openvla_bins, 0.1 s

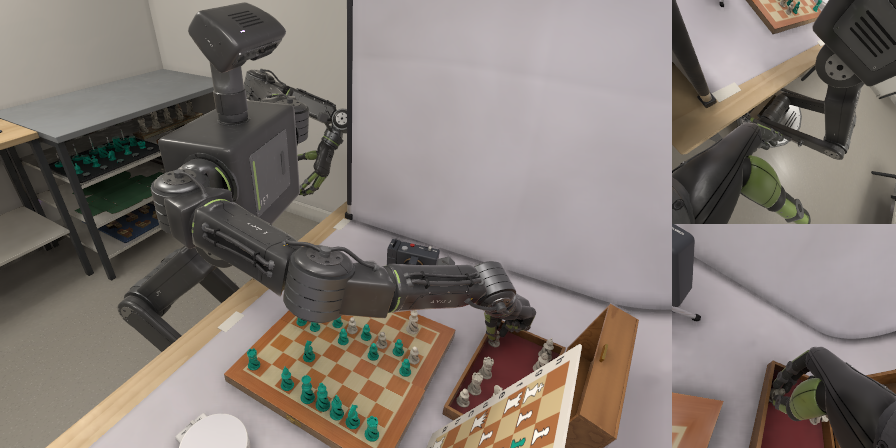R 328 221 869, 2 84 55, 77 -36 53, 7, tips 15 36 125, 24 56 126, 7 59 126, -10 40 66, -21 39 59. L -125 -156 1339, -86 36 35, -25 -92 31, 96, tips 15 12 123, 21 -106 124, 4 -106 125, -13 -107 122, -28 -104 102. Base. Camera 1453, -1 -84 -55

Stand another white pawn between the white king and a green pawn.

128 128 128 128 128 128 0 129 127 127 127 131 128 128 130 127 128 128 128 128 128 128 128 128 128 128 128 128 255 128 128 128 128 128 128 128 128 128 128 128 128 128 128 128 128 128 128
